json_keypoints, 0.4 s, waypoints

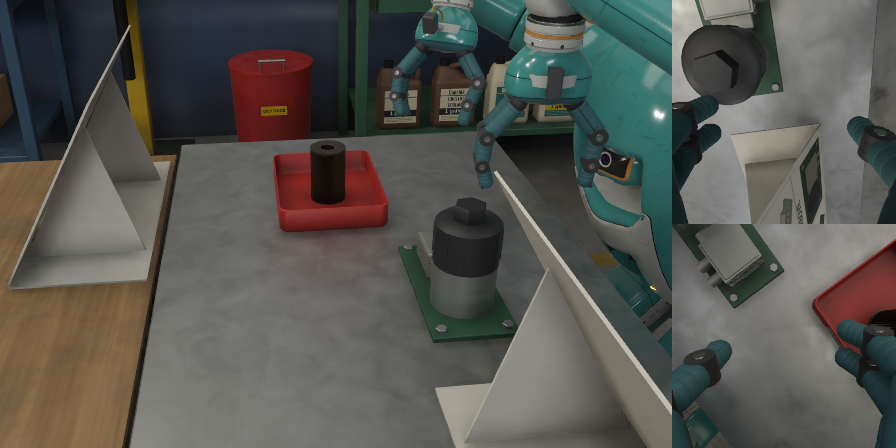R 421 -67 182, 24 25 -94, 73 -68 0, 78, tips 0 -48 145, 12 47 147, -12 47 147. L 415 212 203, 0 1 -100, -93 36 0, 96, tips 0 57 145, 12 -56 147, -12 -56 146. Base. Camera 854 885 556, -25 -84 -48, -96 29 0
{"right": {"points": [392.3, -97.1, 294.8, 385.2, -33.3, 182.2, 456.5, -100.2, 182.3], "thumb": [0.0, -48.2, 145.0], "index": [11.5, 46.5, 146.7], "middle": [-11.5, 46.9, 146.6]}, "left": {"points": [415.2, 210.5, 322.5, 361.5, 232.9, 202.7, 469.3, 191.0, 202.3], "thumb": [0.0, 56.9, 145.2], "index": [11.5, -55.6, 146.8], "middle": [-11.5, -55.9, 146.2]}, "base": [0.0, 0.0, 0.000]}

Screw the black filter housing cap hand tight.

{"done": true}
